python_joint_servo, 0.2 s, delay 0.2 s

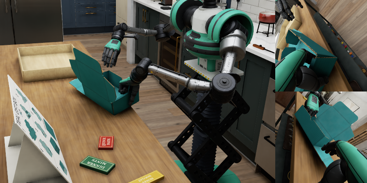R joints 4 58 0 119 87 -59 -44, 446 -230 964, 25 15 -96, 45 86 25, 96, tips 15 -12 123, 21 105 124, 4 106 125, -13 106 121, -28 104 102. L joints 41 44 -45 106 74 -68 -49, 463 105 895, 20 4 -98, -5 100 3, 9, tips 17 -34 125, 24 -59 126, 7 -57 125, -10 -41 63, -22 -40 57. Torso joints 294. Base. Camera 930 1478 1552, -32 -87 -39, -94 34 2
right.servo_j([0.072, 1.007, -0.004, 2.069, 1.526, -1.024, -0.765])
right.gripper.move(0.096)
right.move_thumb(0.015, -0.012, 0.123)
right.move_index(0.021, 0.105, 0.124)
right.move_middle(0.004, 0.106, 0.125)
right.move_ring(-0.013, 0.106, 0.121)
right.move_little(-0.028, 0.104, 0.102)
left.servo_j([0.712, 0.770, -0.783, 1.854, 1.284, -1.190, -0.857])
left.gripper.move(0.009)
left.move_thumb(0.017, -0.034, 0.125)
left.move_index(0.024, -0.059, 0.126)
left.move_middle(0.007, -0.057, 0.125)
left.move_ring(-0.010, -0.041, 0.063)
left.move_little(-0.022, -0.040, 0.057)
torso.move(0.294)
base.move(0.000, 0.000, 0.000)

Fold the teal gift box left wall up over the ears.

right.servo_j([0.070, 1.007, -0.003, 2.069, 1.526, -1.024, -0.765])
right.move_index(0.021, 0.106, 0.124)
right.move_ring(-0.013, 0.107, 0.121)
left.servo_j([0.655, 0.812, -0.780, 1.930, 1.202, -1.094, -0.860])
left.gripper.move(0.000)
left.move_thumb(0.014, -0.050, 0.119)
left.move_index(0.022, -0.050, 0.123)
left.move_middle(0.005, -0.051, 0.123)
left.move_ring(-0.010, -0.041, 0.060)
left.move_little(-0.020, -0.041, 0.055)
